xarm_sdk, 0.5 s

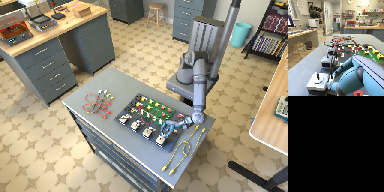R 574 147 904, 70 -10 -70, -14 -99 0, 5, tips 13 27 104, 13 52 105, 6 38 52. Base. Camera 1006 405 1758, -51 -45 -73, -62 78 -5
arm.set_servo_cartesian([574.1, 147.4, 904.0, -179.7, -45.4, -8.4])
arm.set_gripper_position(52)
arm.move_thumb(13.4, 27.3, 104.0)
arm.move_index(12.8, 51.9, 105.3)
arm.move_middle(5.6, 37.8, 52.3)
base.move(0.0, 0.0, 0.0)

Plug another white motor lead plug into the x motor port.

arm.set_servo_cartesian([575.4, 151.2, 901.8, -179.7, -45.2, -8.4])
arm.set_gripper_position(0)
arm.move_thumb(15.4, 49.9, 94.3)
arm.move_index(17.7, 28.4, 95.3)
